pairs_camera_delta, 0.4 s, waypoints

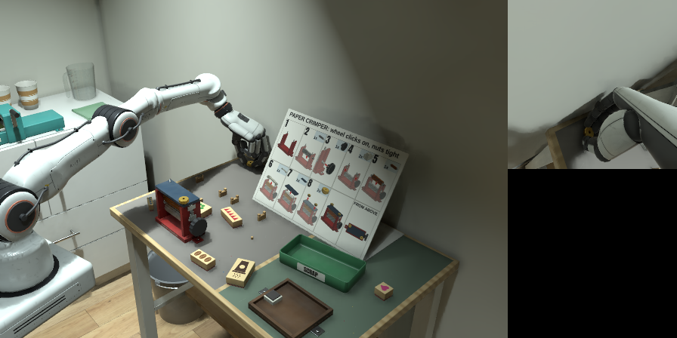R -13 -30 1777, 2 88 47, 97 9 -22, 17, tips 22 47 176, 33 85 178, 9 85 178, -14 57 88, -30 57 79. Base. Camera 831, 0 -88 -47

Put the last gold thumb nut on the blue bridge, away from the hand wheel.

position x=+0 y=-12 z=-6 rotation rx=+0.0 ry=+0.0 rz=-0.1 grip=-15 thumb thumb_x=+1 thumb_y=+12 thumb_z=-3 index index_x=-1 index_y=-5 index_z=-2 middle middle_x=+0 middle_y=-7 middle_z=-3 ring ring_x=+0 ring_y=+1 ring_z=-6 little little_x=+0 little_y=+2 little_z=-5 | base forward=+0 left=+0 turn_left=+0.0
